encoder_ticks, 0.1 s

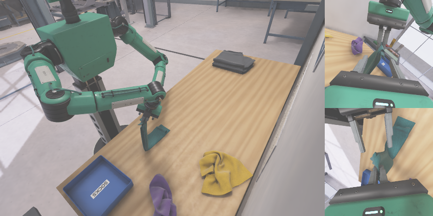R joints 85 17 -100 82 102 -97 126, 551 -63 1002, -36 -20 -91, 79 45 -41, 6. L joints 20 36 -58 109 154 -4 87, 512 -11 978, 50 -87 1, -79 -45 42, 66. Torso joints 749. Base. Camera 1081 -445 1646, -53 52 -67, 76 64 -10
3018,2237,906,2979,3205,941,3481,6,2278,2460,1391,3292,3798,2007,3038,66,749,0,0,2048

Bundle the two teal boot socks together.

3018,2236,906,2979,3205,941,3481,7,2305,2430,1370,3267,3795,2021,3043,66,749,0,0,2048
